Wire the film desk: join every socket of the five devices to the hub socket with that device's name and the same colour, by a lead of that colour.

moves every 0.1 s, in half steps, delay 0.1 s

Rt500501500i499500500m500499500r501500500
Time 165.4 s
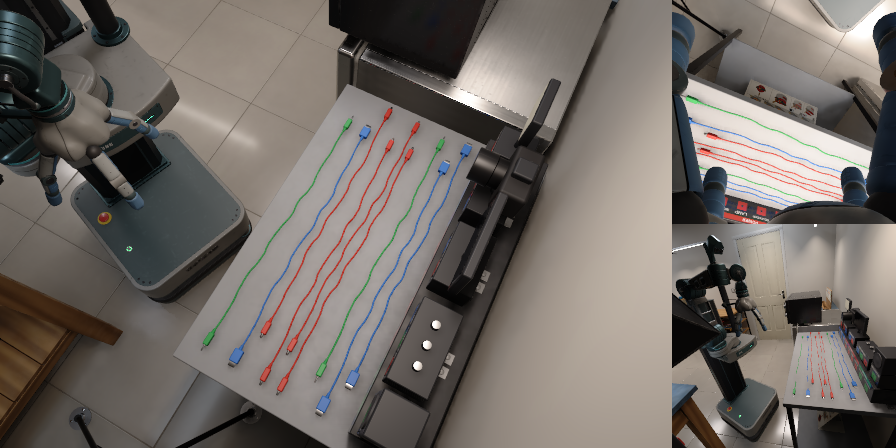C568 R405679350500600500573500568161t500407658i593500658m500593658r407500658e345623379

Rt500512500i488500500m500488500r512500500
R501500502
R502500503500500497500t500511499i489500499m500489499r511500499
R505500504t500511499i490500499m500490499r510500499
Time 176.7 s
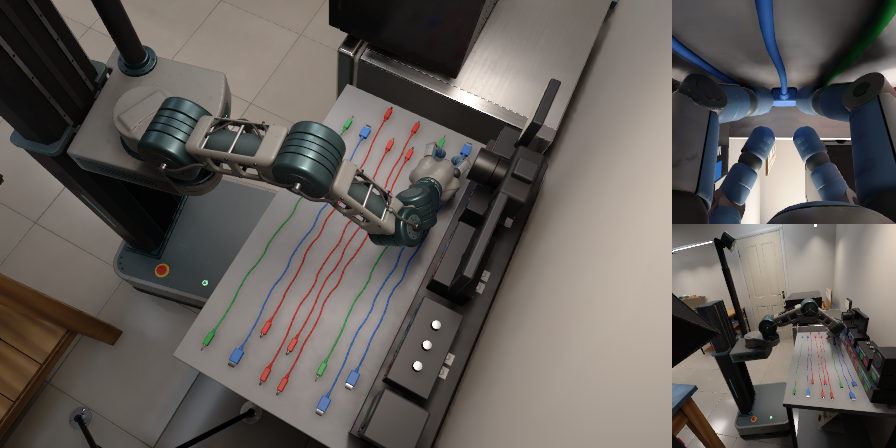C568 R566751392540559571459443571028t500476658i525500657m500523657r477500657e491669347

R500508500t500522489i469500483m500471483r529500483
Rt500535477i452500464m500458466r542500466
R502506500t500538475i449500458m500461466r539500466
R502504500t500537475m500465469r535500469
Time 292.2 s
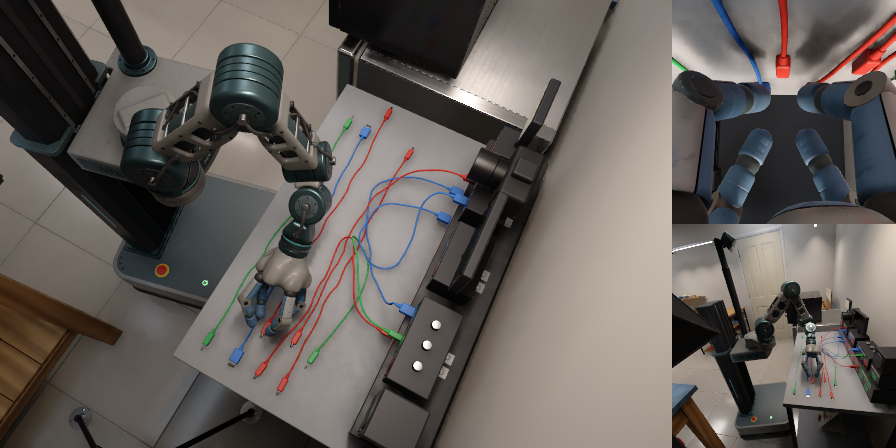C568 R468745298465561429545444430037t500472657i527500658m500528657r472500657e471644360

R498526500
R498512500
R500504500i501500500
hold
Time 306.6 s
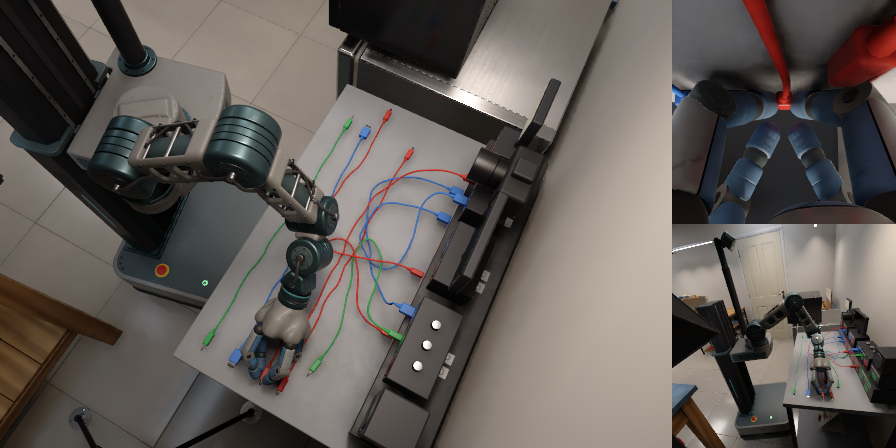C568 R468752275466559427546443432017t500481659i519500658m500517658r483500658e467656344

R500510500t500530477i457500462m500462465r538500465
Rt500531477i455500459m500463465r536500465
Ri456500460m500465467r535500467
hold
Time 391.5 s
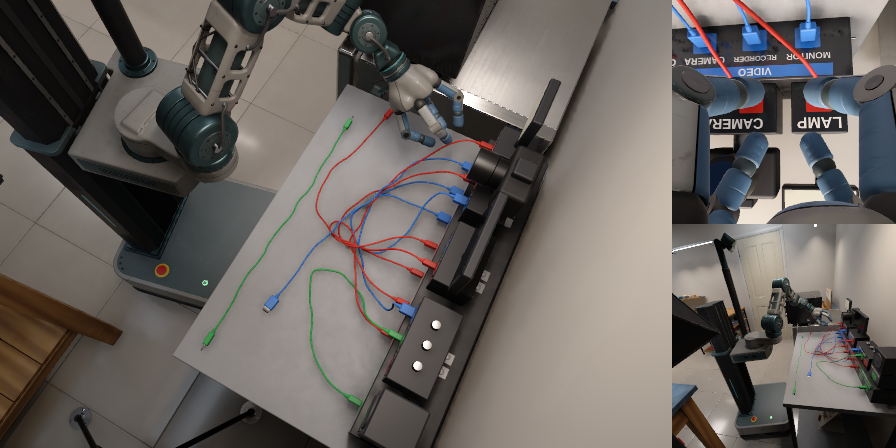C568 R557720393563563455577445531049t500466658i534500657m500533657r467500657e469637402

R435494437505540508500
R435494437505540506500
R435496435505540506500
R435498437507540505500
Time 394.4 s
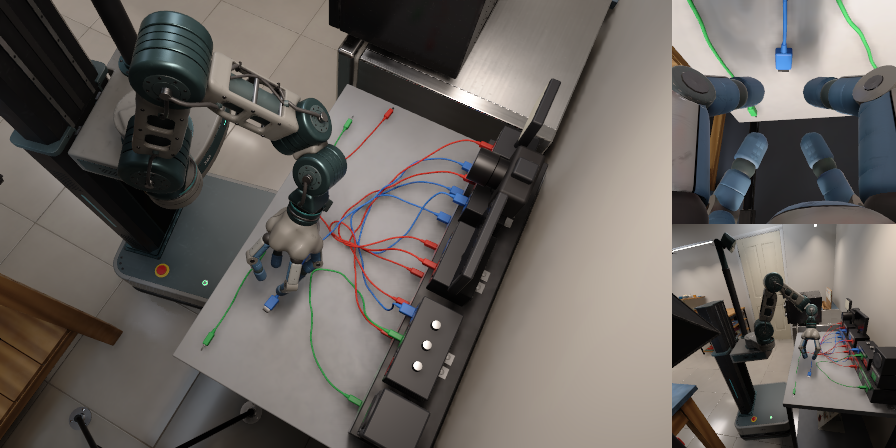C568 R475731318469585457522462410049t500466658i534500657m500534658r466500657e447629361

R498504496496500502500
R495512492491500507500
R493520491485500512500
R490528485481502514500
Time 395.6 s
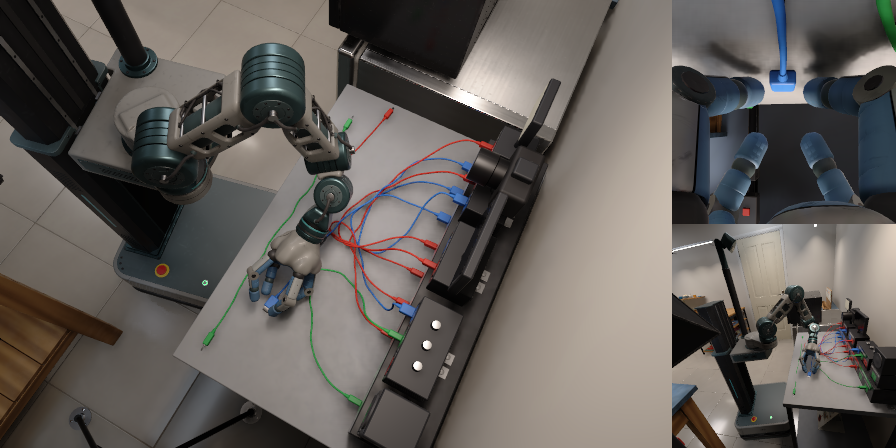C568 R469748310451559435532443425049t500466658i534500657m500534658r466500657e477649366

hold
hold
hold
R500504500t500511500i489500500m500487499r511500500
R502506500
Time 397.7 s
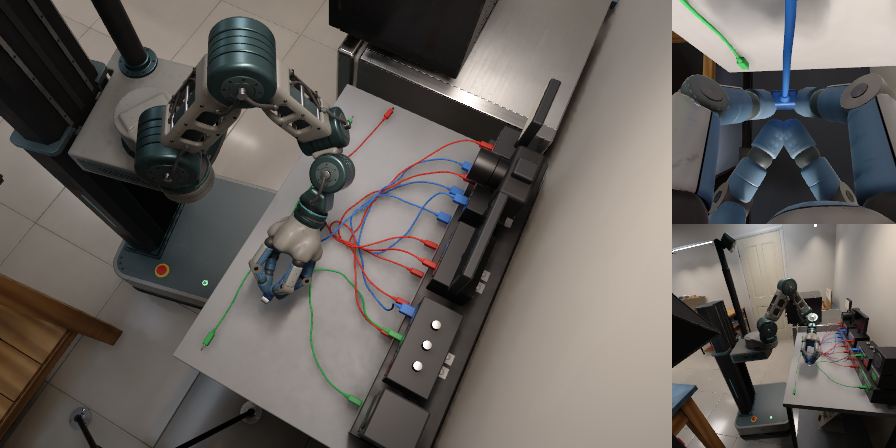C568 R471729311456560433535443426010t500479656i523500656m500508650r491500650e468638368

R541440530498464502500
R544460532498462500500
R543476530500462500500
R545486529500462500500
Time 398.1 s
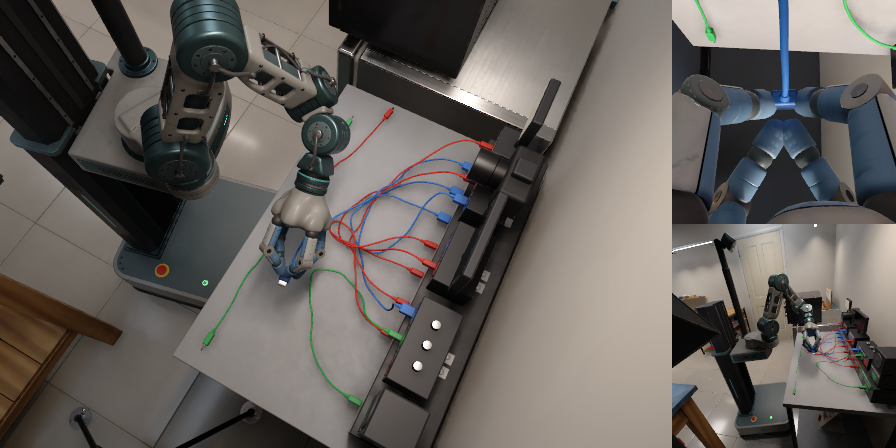C568 R480718317475560424553443438010t500479656i523500656m500508650r491500650e457631373

R545492529500462500500
R543494530500462500500
R543496530500462500500e474500501
R543498528500462500500e474502497
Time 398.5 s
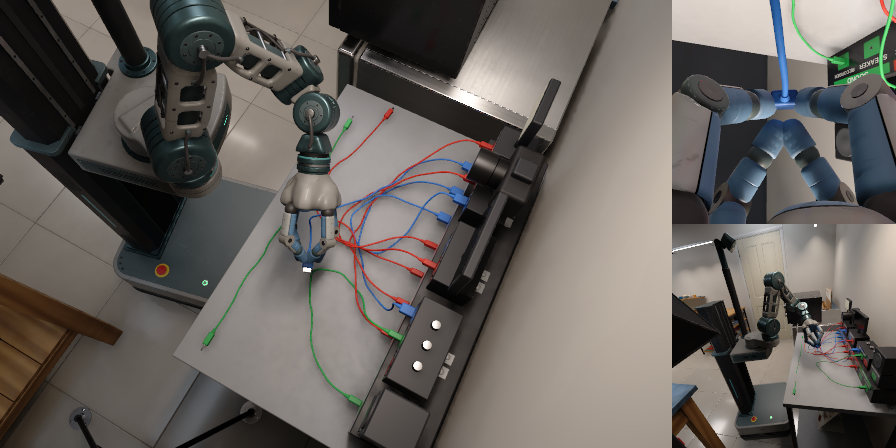C568 R490716323497560420569443455010t500479656i523500656m500508650r491500650e452628376

R541500528502462500500e473502495
R543500530502462500500e473496495
R543498530502462500500e475498493
R543498528500462500500e475498491
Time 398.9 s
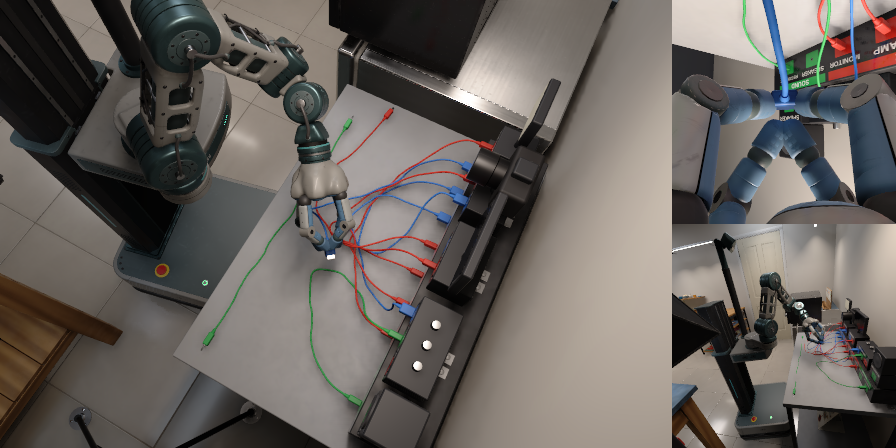C568 R500716329519560422579443475010t500479656i523500656m500508650r491500650e446628375

R543498528500462500500e473500491
R543498528502462500500e479496488
R545498527502462500500e478492486
R547500527502462500500e476502484
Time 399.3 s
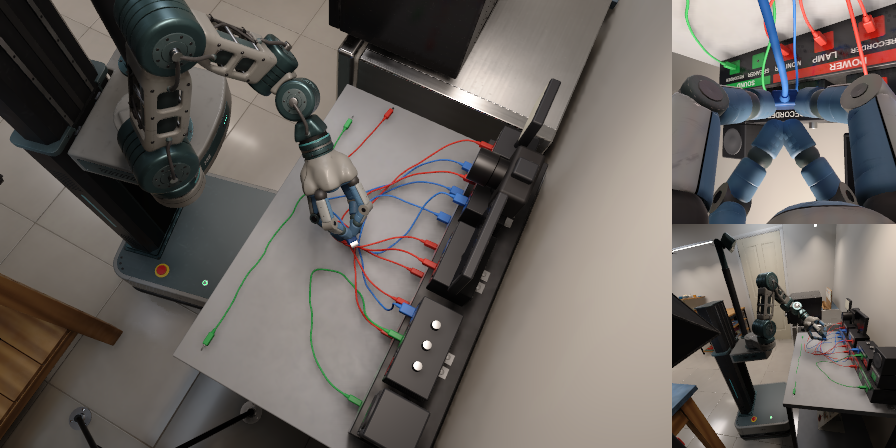C568 R510715336539561431583444497010t500479656i523500656m500508650r491500650e442628373

R549500525500462500500e478504484
R548498521500462500500e488500485
R557502522502460500500
R562504517502462500500t500531479i452500460
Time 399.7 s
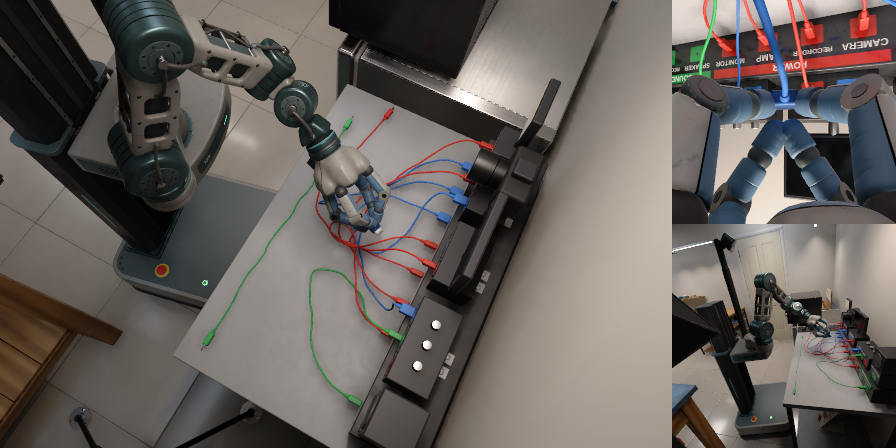C568 R521715341556561444581444520010t500479656i523500656m500508650r491500650e438628371

R569504509502464500500
R577508502500464502500
R576510492500472500500
R565510483502482500500
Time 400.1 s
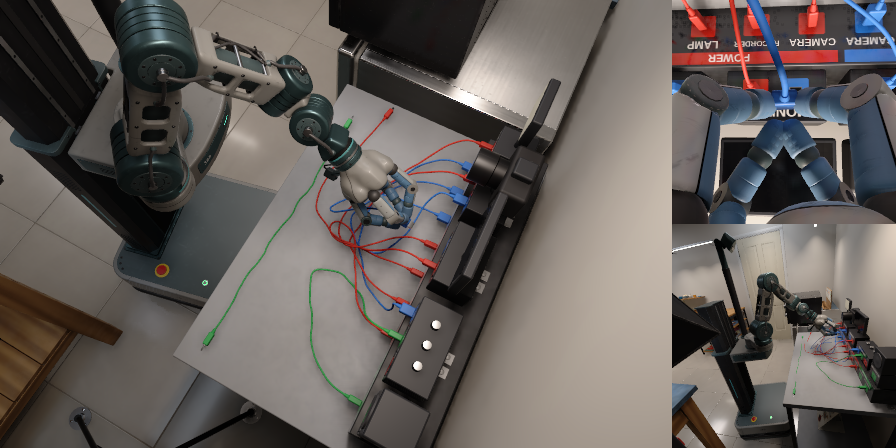C568 R537717344568562460573445540010t500479656i523500656m500508650r491500650e441629367

R546508483
R529506485500496500500
R513504493
hold
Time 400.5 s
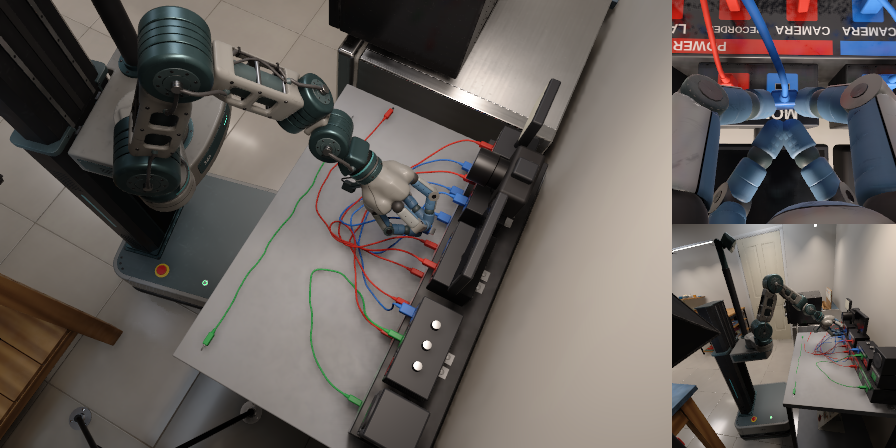C568 R546718341570562465571445544010t500479656i523500656m500508650r491500650e447631364

hold
hold
R502504496504500498500
R505510493508500495500
R511518491
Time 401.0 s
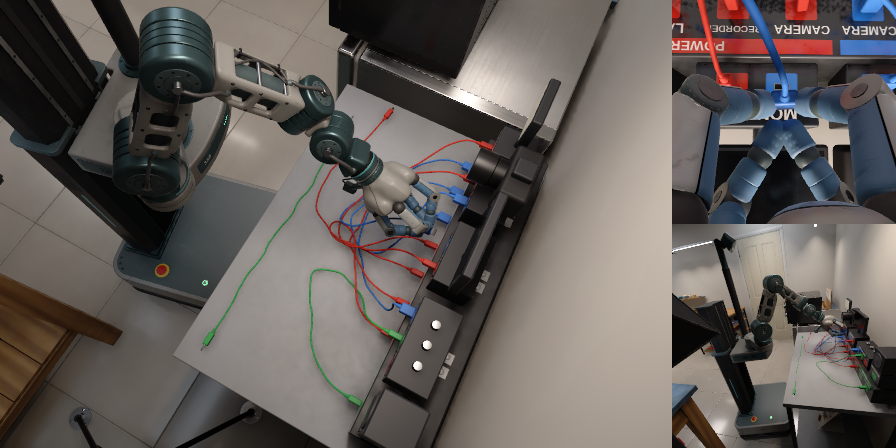C568 R546719340571561465570444544010t500479656i523500656m500508650r491500650e447631364

R513522491
R515522492
R513516491
R511510491
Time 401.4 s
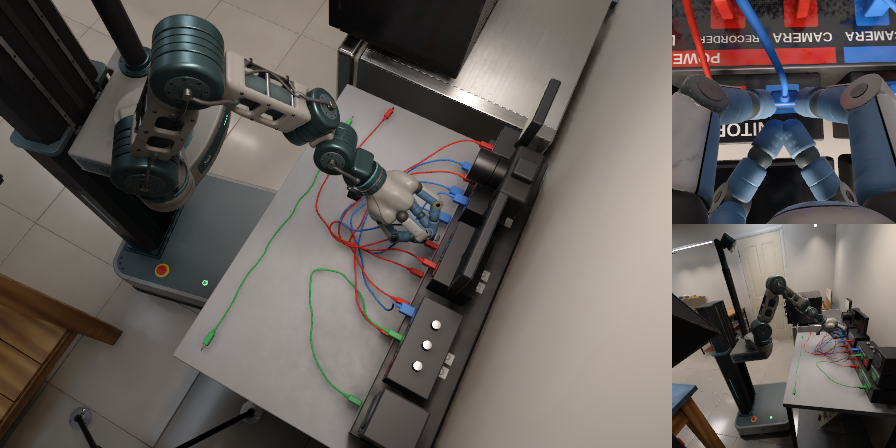C568 R549723339572561467569442542010t500479656i523500656m500508650r491500650e451633363

R512504495
R512502495
R510500495
R510500495
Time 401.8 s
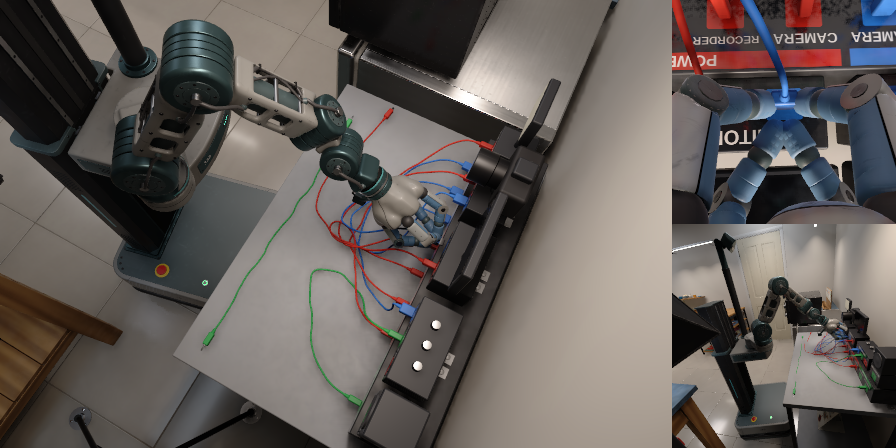C568 R551724337572561467569442542010t500479656i523500656m500508650r491500650e454635362

R510500495
R512500495
R515500494t500530481i452501459
R517500492500500496500
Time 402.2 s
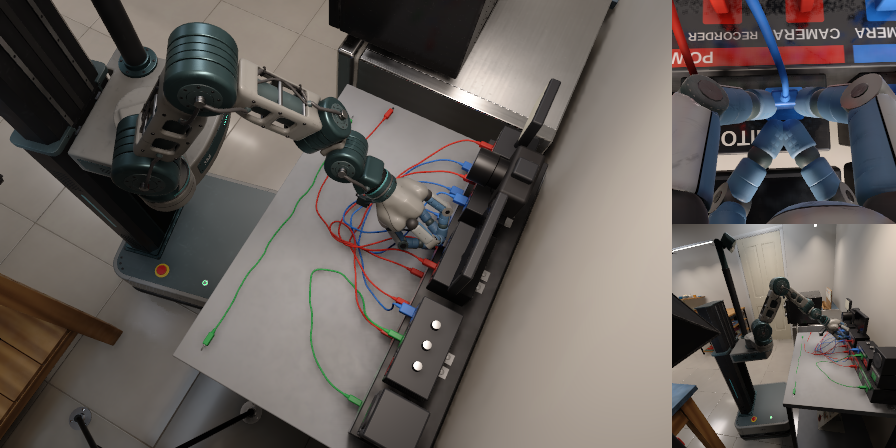C568 R553724336572562467569442542009t500479655i523500656m500508650r491500650e455635362

R519500490497500494500
R517500490
R519498490498500496500t500532478i453500461
hold
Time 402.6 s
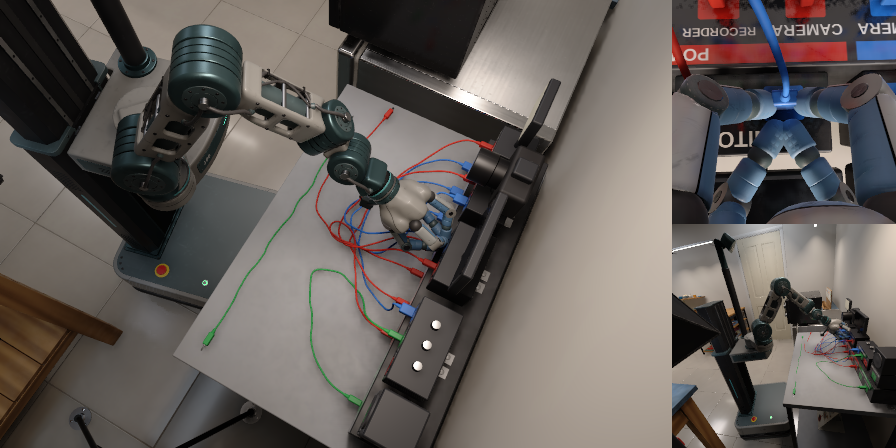C568 R555725335572561467569441543010t500479655i523500656m500508650r491500651e457636362

R519498490
hold
hold
R508498495t500517491i472500484m500483487r517500487
R500498500t500500501i499500500m500501500r501500500
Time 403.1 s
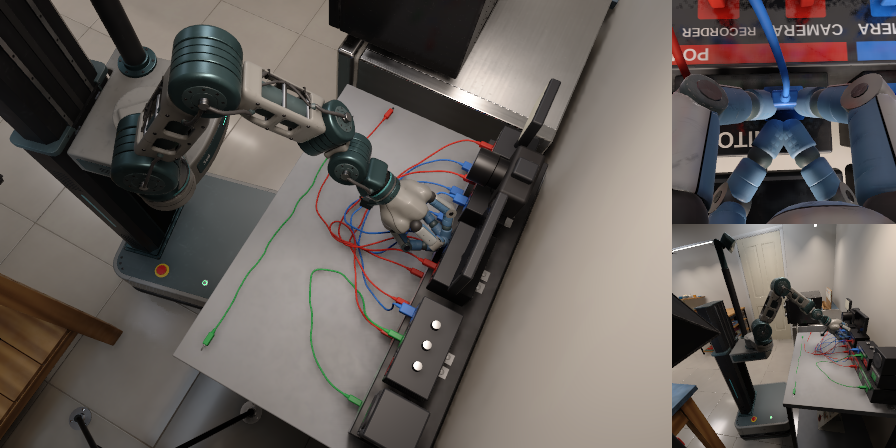C568 R555725335572561467569441543010t500479655i523500656m500508650r491500651e457636362

R496500500t500498500i502500500m500502500r498500500
R494500503t500497500i503500500m500503500r497500500
R487500507t500491500i508500499m500513502r487500502
R471494515t500488501i509500500m500517504r484500504
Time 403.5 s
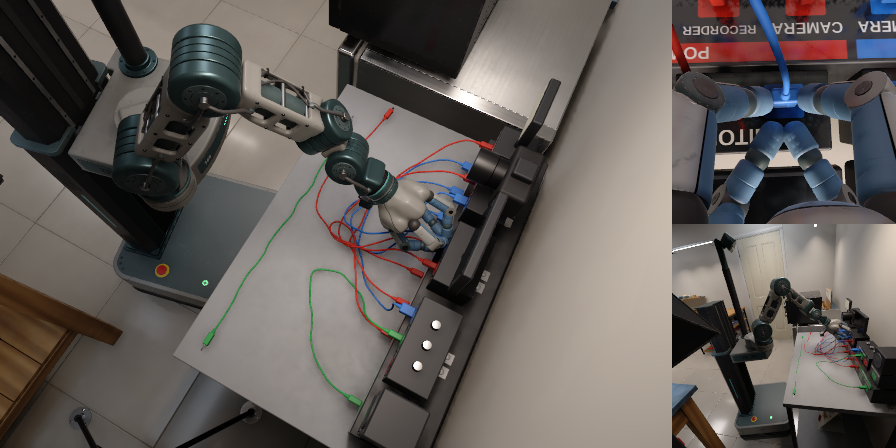C568 R554724336573559466568441543018t500475656i527500657m500512651r487500652e456636362

R450484523500502498500t500490501m500517505r484500505
R431480530500504500500t500497501i502500501m500512504r489500504
R414480525496512504500r493500502
R403480512495522509500t500502500i499500500m500504501r496500501
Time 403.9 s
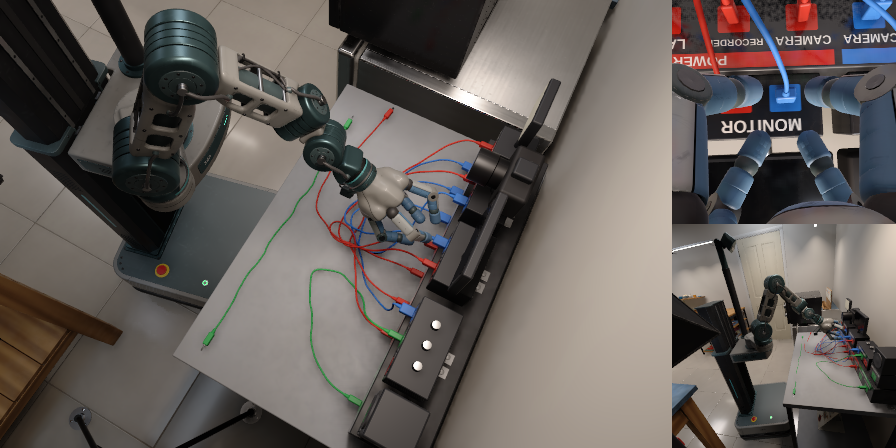C568 R542721341572559465569441542047t500465657i535500657m500531656r470500657e449632364

R407484492499532510500
R415490475503538508500r498500500
R422494464505540508500
R426496464507540507500
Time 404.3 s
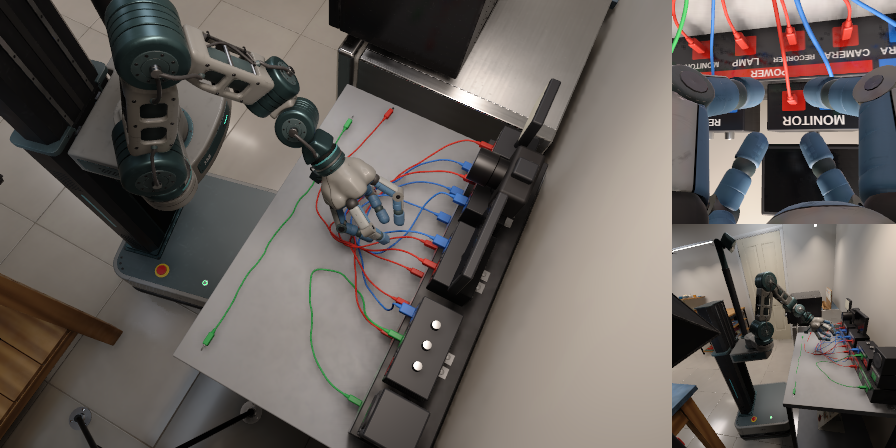C568 R523719338559563450580445525048t500466657i534500657m500533657r467500657e439627367

R426498464507540507500e477498494
R426500462507542507500e477502496
R428500461507540507500
R426502462507540505500
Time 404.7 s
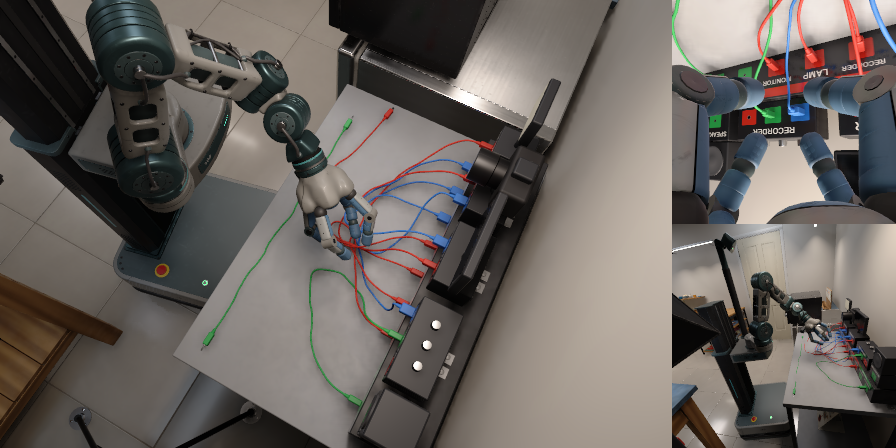C568 R505718329538569438586448495048t500466657i534500657m500533657r466500657e432627366

R428506461509540505500
R428506463509540505500
R426506462508540503500
R426508462508540503500
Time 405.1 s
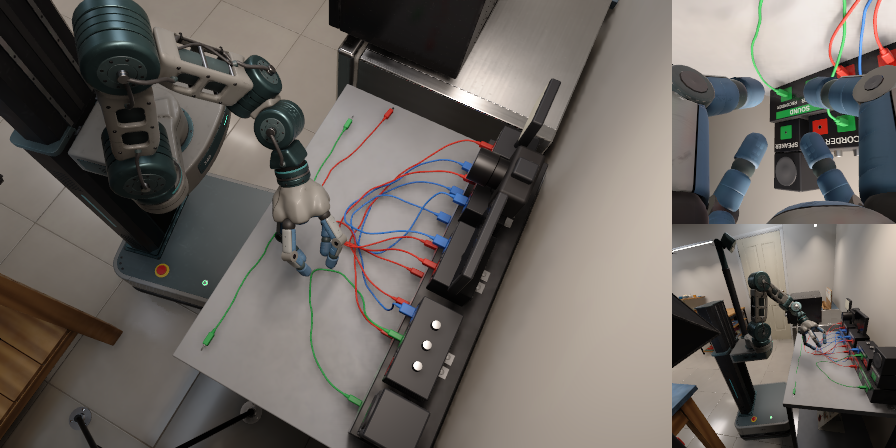C568 R491719322520573435582452471048t500466657i534500657m500533657r466500657e429626364

R426512462508540503500
R426514462508538501500
R426514462508538501500
R426514462510538501500
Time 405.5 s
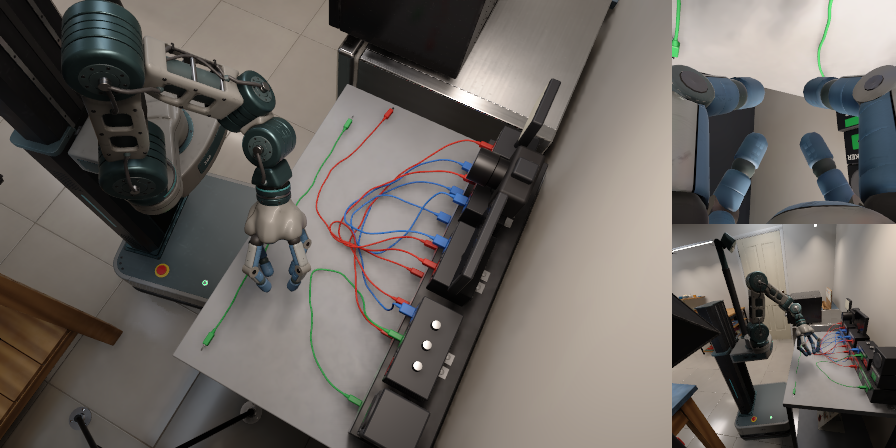C568 R474722314501577436571455446048t500466657i534500657m500533657r466500657e426626361

R426518462510538499500
R426520464510538499500
R426520464508540499500
R428520463508538497500
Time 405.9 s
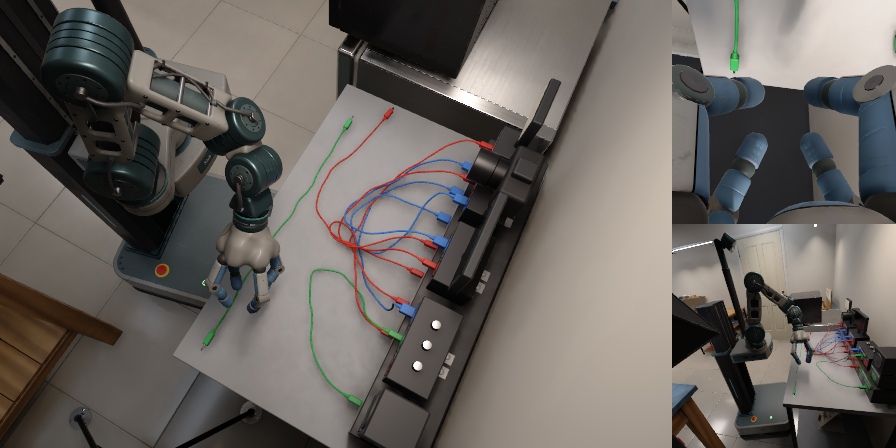C568 R458726306484582444552459425048t500466657i534500657m500533657r466500657e422626358

R434518467508532497500
R445514474506526497500
R464510482504520498500
R479506490502512498500
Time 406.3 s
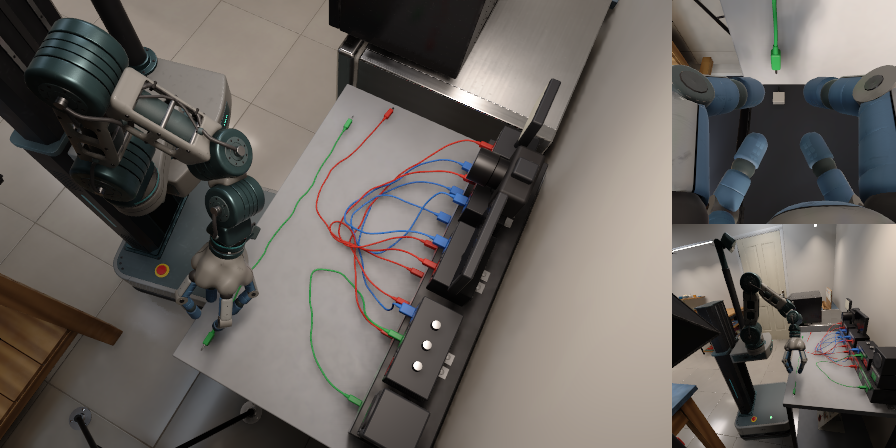C568 R445730300474584453533462414048t500466657i534500657m500533657r466500657e419626354

R489504495
R496502498500502500500
R500500500
hold
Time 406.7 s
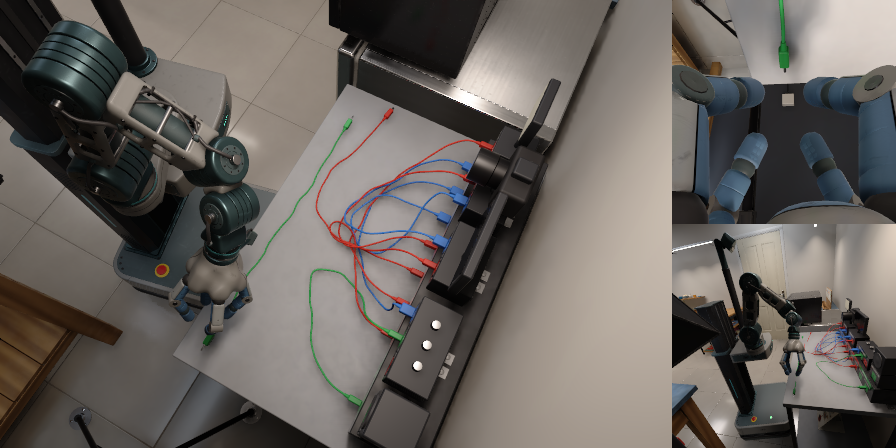C568 R442731299473585455529462412048t500466657i534500657m500533657r466500657e418626353

hold
R500504498498498502500t500504500i495500500m500496500r504500500
R498508496494498505500
R495516492487500507500t500504500m500496500r504500500e528516497
R493524489481500510500t500503499i495500498m500495498r505500498
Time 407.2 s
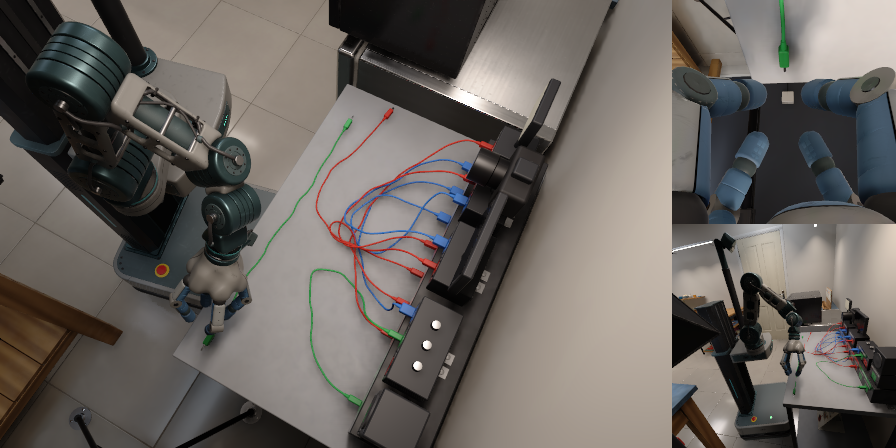C568 R442732298471583452531461413042t500470657i530500657m500530657r469500657e422628353

R488534485477498514500t500512495i480500492m500481492r520500492
R492540481472496517500t500503499i494500498m500494498r506500498e585544503
R492544481472496517500t500509497i485500494m500486494r514500494e589560505
R488546485475498513500t500494504i510500505m500510505r490500505
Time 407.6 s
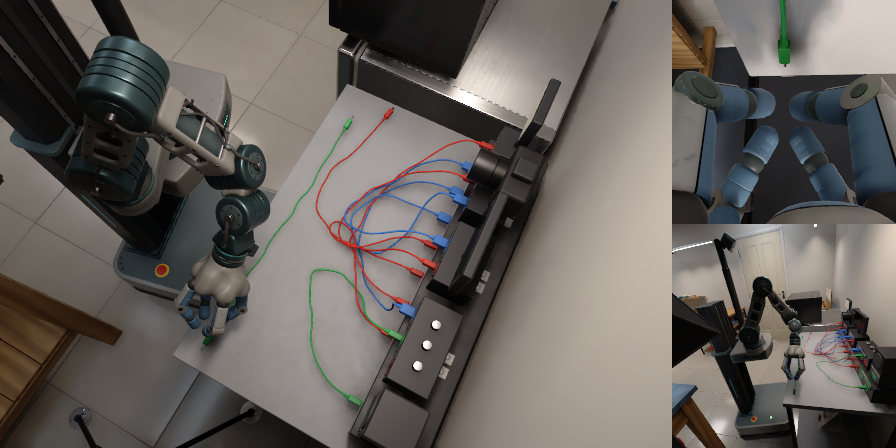C568 R440739294463569438537449422023t500477654i518500653m500519653r481500653e438637353

R493548489481498510500t500494503
R497548494488498505500i512500505r489500505
R498538498494500503500
R498524500
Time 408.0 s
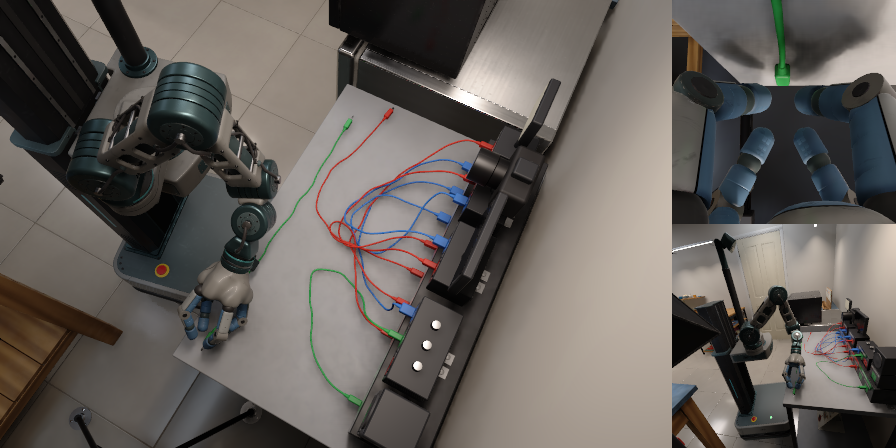C568 R438747292460559430541443429035t500473657i526500657m500526657r473500657e450646354

R500512500i501500500
R500504500
hold
hold
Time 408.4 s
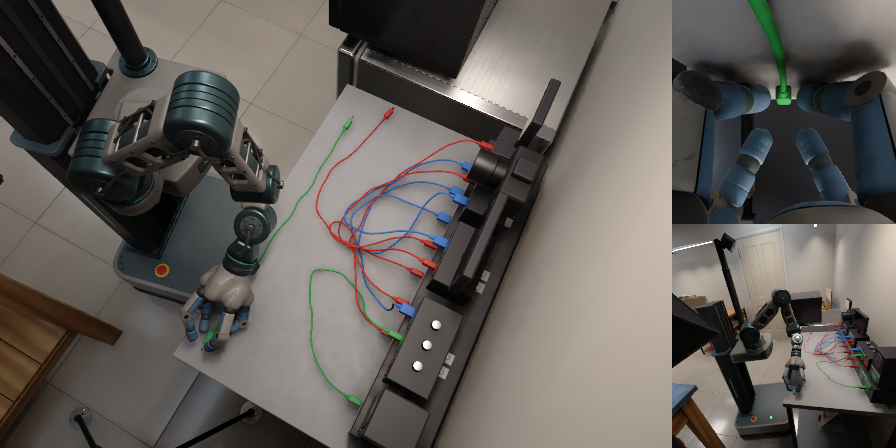C568 R438750292460558430541442429036t500473657i527500657m500528658r472500658e453649353

R500504500t500511501i488500500m500488500r512500500
R500506500
R500508500t500512500i488500500m500487500r513500500
R500506500t500506496i490500495m500490495r510500495
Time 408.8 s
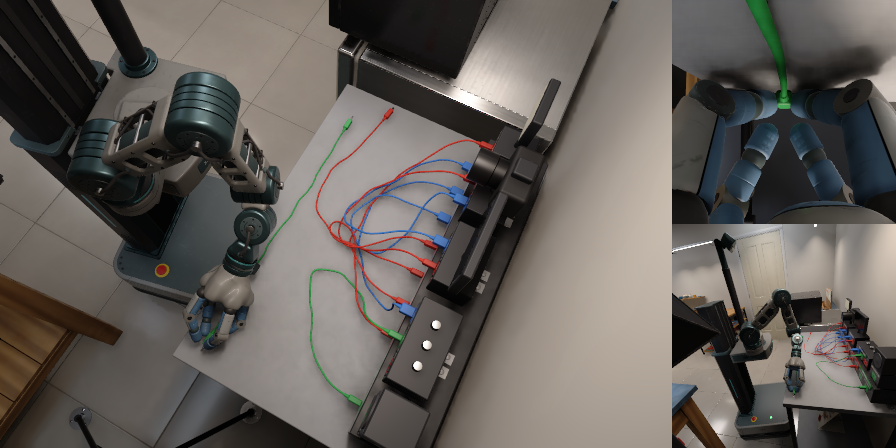C568 R438751292460559430541443429019t500481659i519500658m500518658r482500658e453649353

R500506500t500519487i471500480m500473481r526500481
R500508498t500530477i457500462m500462465r538500465
Rt500531476i455500459m500464465r536500465
Rm500465467r535500467
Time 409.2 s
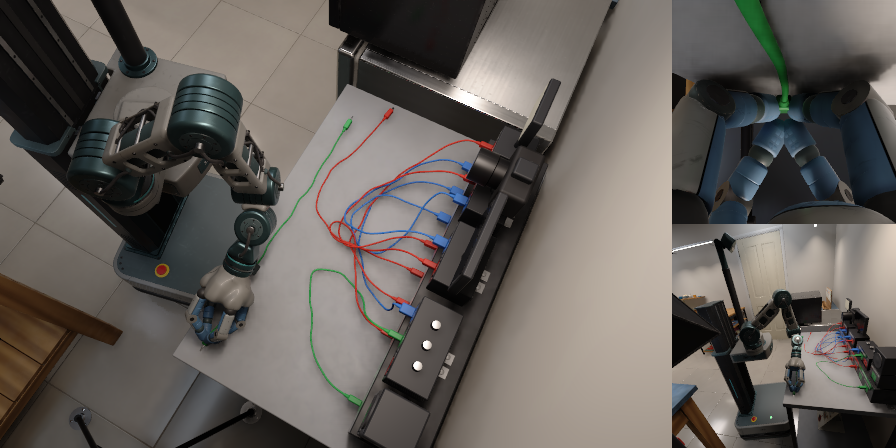C568 R438752292460558430541442429006t500484656i516500656m500508652r492500652e454650353

Rt500530478
R500498500
R500488500
R500472500
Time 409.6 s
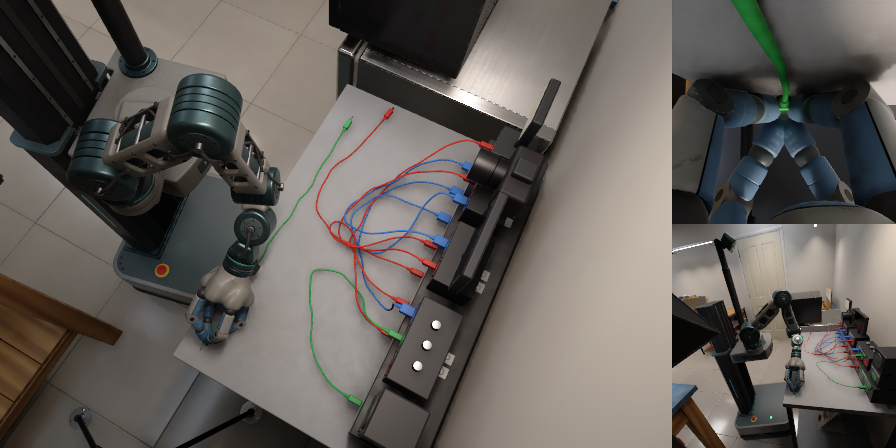C568 R438752292460559430541443429006t500484655i516500656m500508652r492500652e454650353

R500448500
R502426500500498500500
R508408501500494500500e425440514
R514398501500488500500e409444516
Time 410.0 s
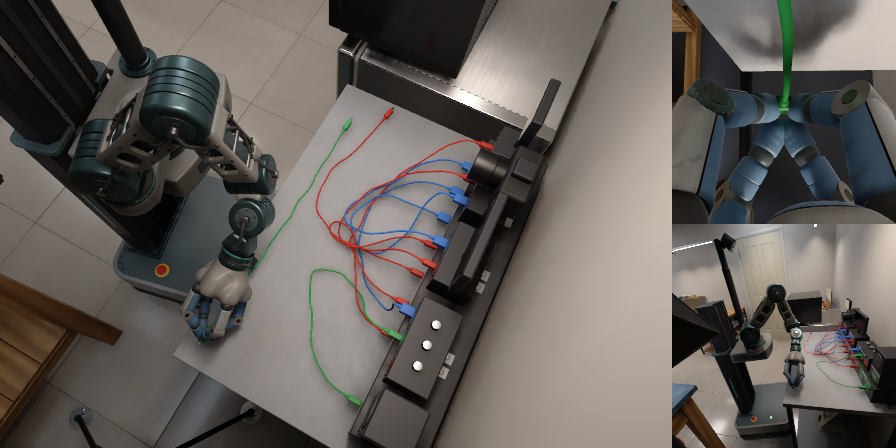C568 R439737292462559429542443430006t500484655i516500656m500508652r492500652e442639355

R526408499500478500500e413454517
R542426496500468500500e429466514
R548450497500462502500e445478512
R550468497500460502500e453488509
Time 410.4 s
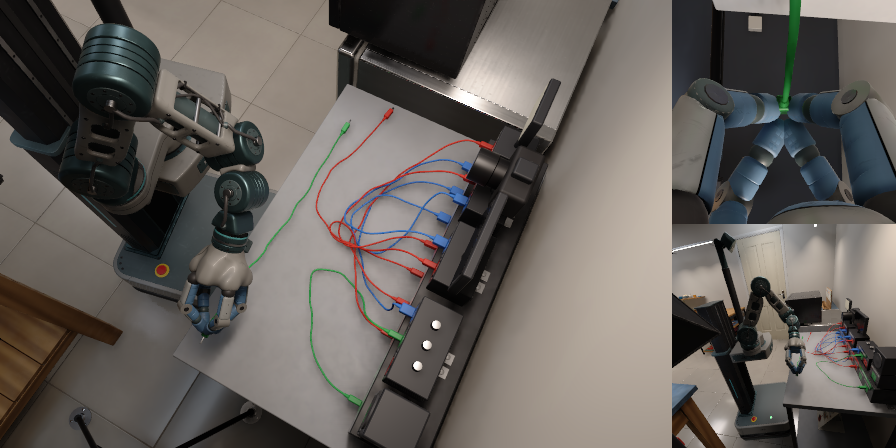C568 R446722291475560424554443438006t500484655i516500656m500508652r492500652e429632357

R548480497500460500500e460492506
R550488497500460498500e464492504
R550494497500460498500
R548496497500460500500
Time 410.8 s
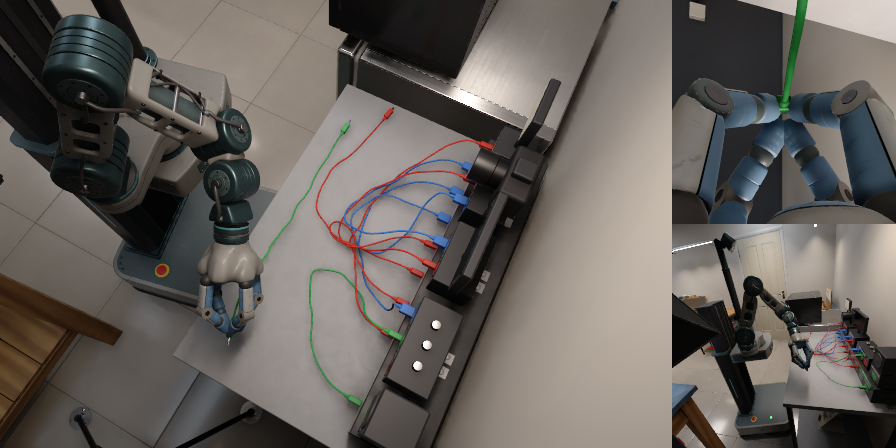C568 R457718290498560420570443456006t500484655i516500656m500508652r492500652e420629359

R548500497500460500500e470496497
R548500497500460500500t500529479i456500459e468500497
R546500497502460500500
R548500497502460500500
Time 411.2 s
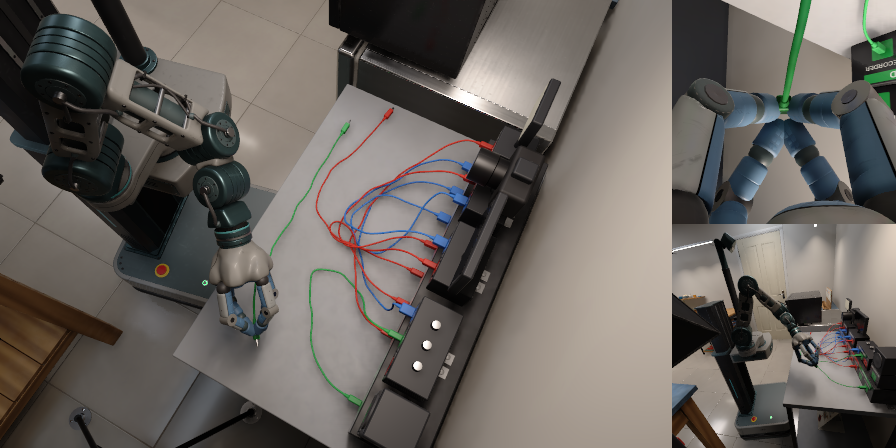C568 R468718290520560423580444477006t500483655i516500656m500508652r492500652e414629358

R550502497502460500500
R550504497502460500500
R550506495502460500500
R552510494502460500500
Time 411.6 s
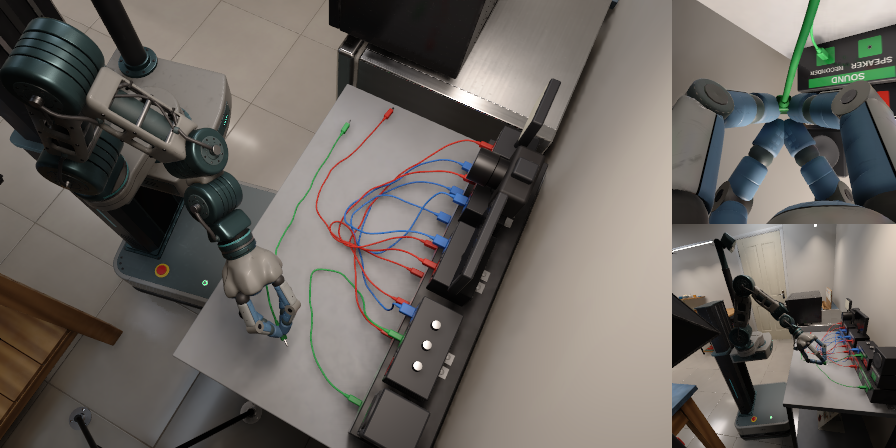C568 R479719289541561432583444501006t500483655i516500656m500508652r492500652e410628356

R555514492502460500500
R557518490502460500500
R561526487502460500500
R565536485502460500500
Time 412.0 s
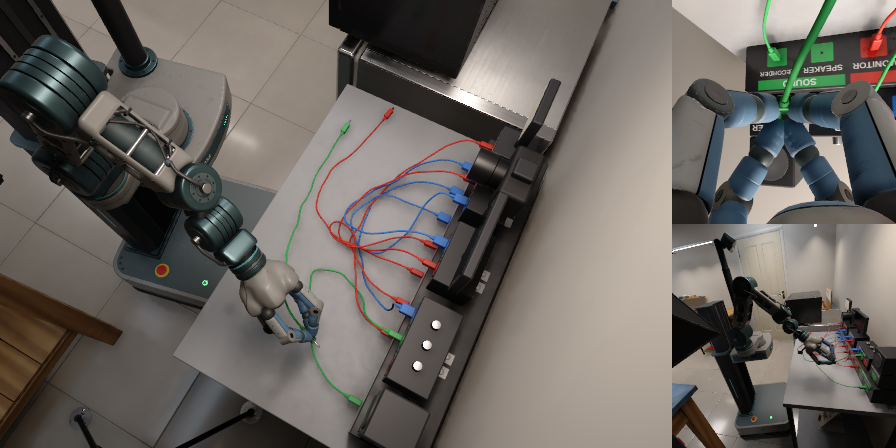C568 R491722288558562447580445524006t500483655i516500656m500508652r492500652e411629350

R565548483500464500500
R562558481500472498500
R554562482502480500500
R542560483502488500500
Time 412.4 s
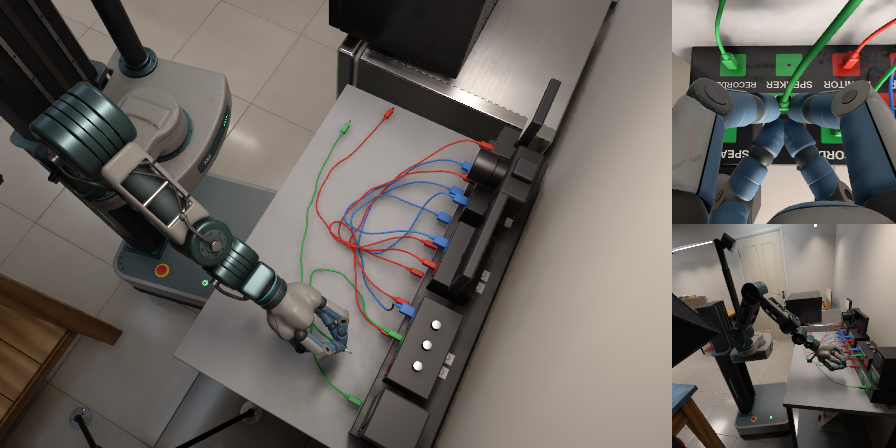C568 R505732285569561462572445541006t500483655i516500656m500508652r492500652e420636338

R527548487t500529480i456499458
R515532492500498500500
R508514497
R502506500
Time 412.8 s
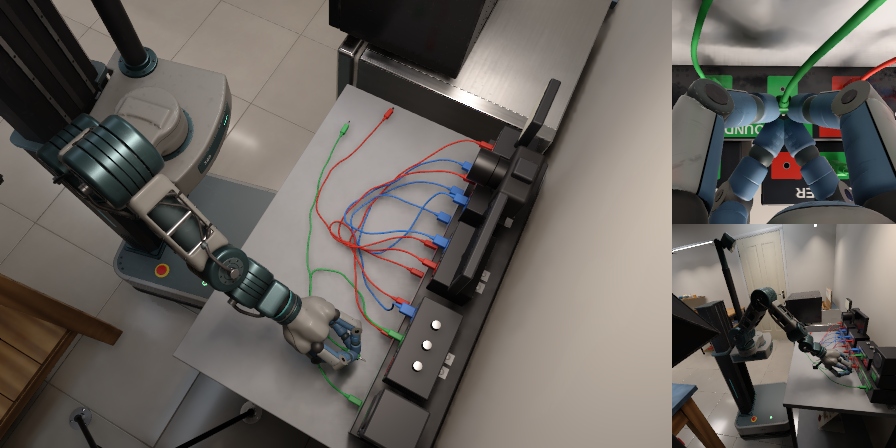C568 R511741283570562465571445544006t500483655i516500656m500508652r492500652e427644331

hold
hold
R502506498
R506510497
R512516495
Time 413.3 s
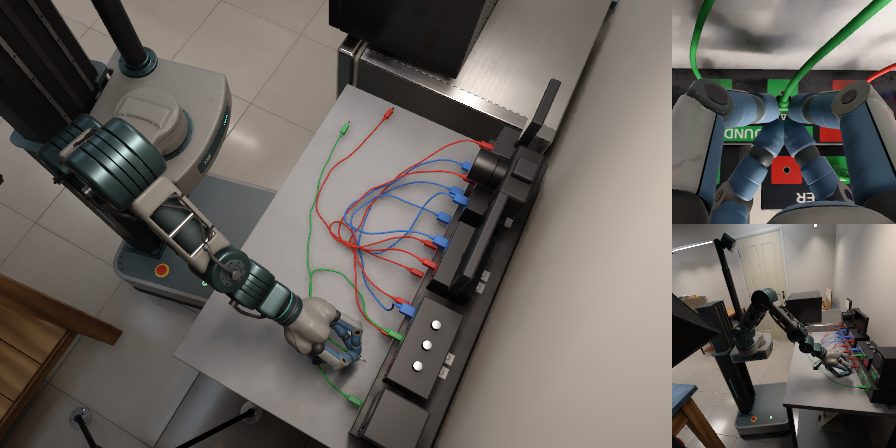C568 R511742282570562465571445544006t500483655i516500656m500508652r492500652e428644330

R513522493
R513520493
R513514493
R512508495i455499457
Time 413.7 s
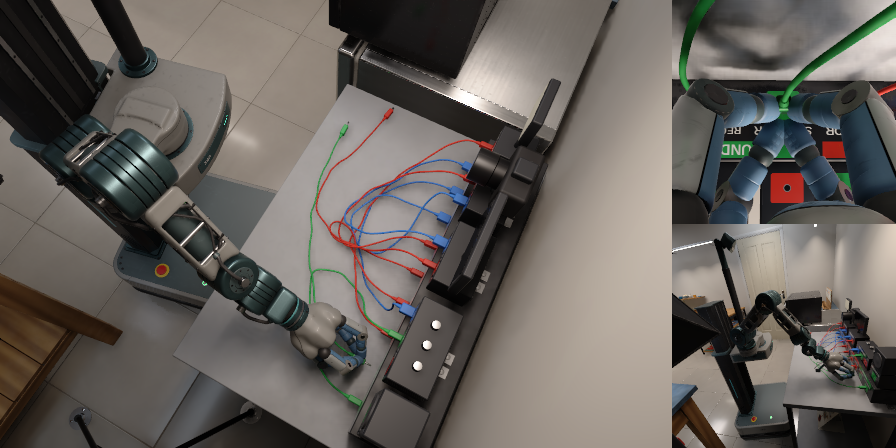C568 R514745281570562465571445544006t500483655i516500656m500508652r492500652e432648328

R512504495
R512500495
R510500495
R510502495e502510500
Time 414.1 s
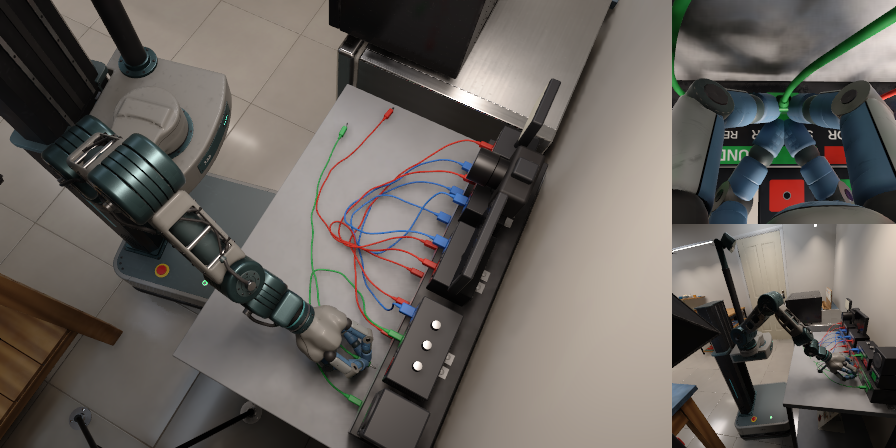C568 R516746280570562465571445544006t500483655i516500656m500508652r492500652e434649327

R511500493
R513502493
R517502490
R519502488500500498500
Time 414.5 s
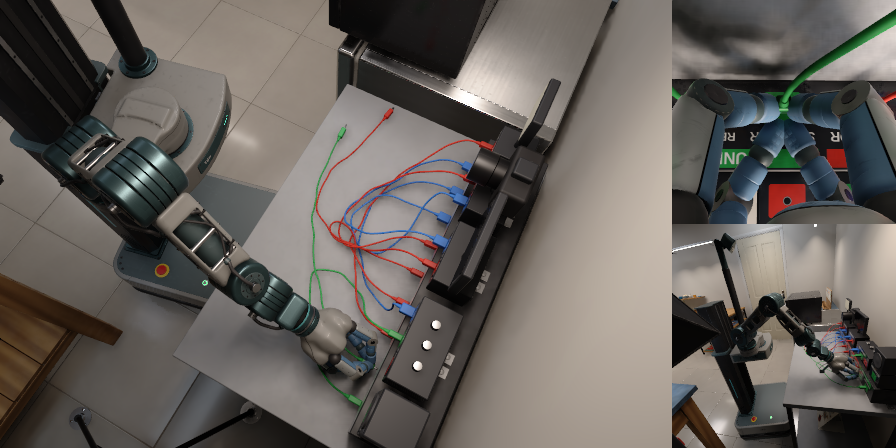C568 R519747278570562465571445544006t500483655i516500656m500508652r492500652e435651327

R521500488
R525500487498500496500t500528481i455499457
R523500488
R523500488t500530478i456500460
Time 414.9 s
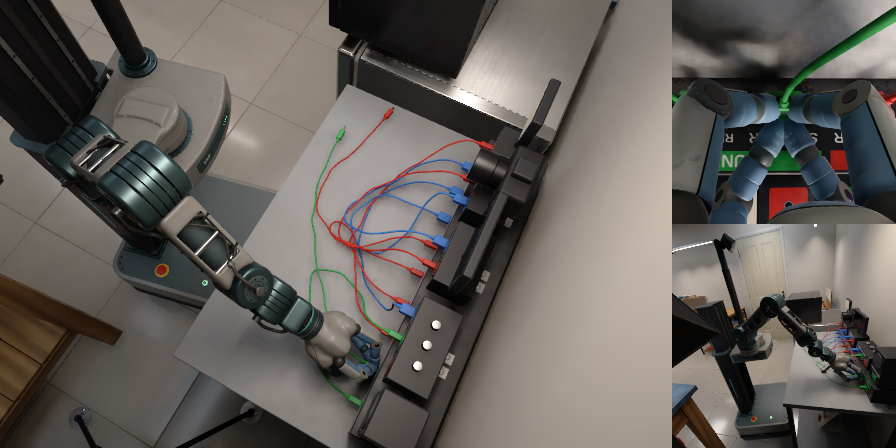C568 R520747277571562465570444544006t500483655i516500655m500508652r492500652e436652326

hold
hold
R510500495t500516491i475500484m500480486r520500486
R500500500t500500501i500500501m500499500r499500500
R496502500t500498500i502500500m500502500r498500500
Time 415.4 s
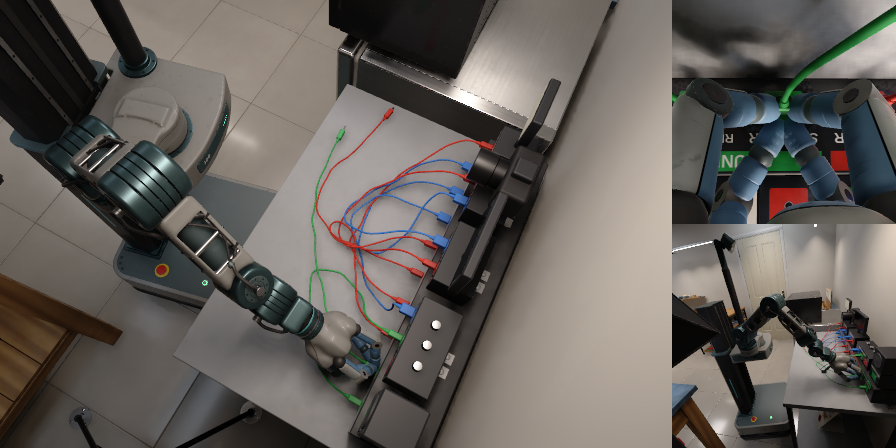C568 R520747277571562465570444544006t500483654i516500655m500508652r492500652e436652326

R496502502t500497500i503500500m500503500r497500500
R489498507t500491500i508500500m500511501r489500501
R475488515t500488501i511500500m500514502r486500502
R456472525t500490502i509500501m500514503r487500503
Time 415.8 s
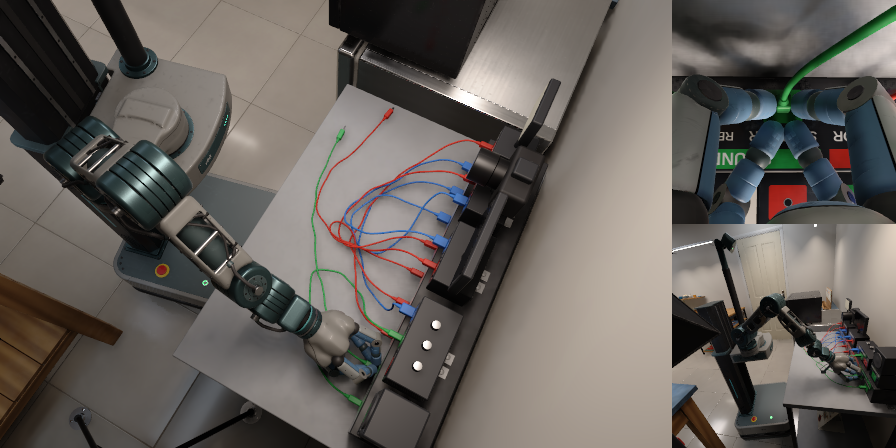C568 R519747278571561465570444544018t500478655i521500656m500514653r486500653e435651326

R443462532t500497502i505500501m500509503r491500503
R437454551500494500500t500501501m500506502r494500502
R441450567502484502500
R459452583503474506500r498500501
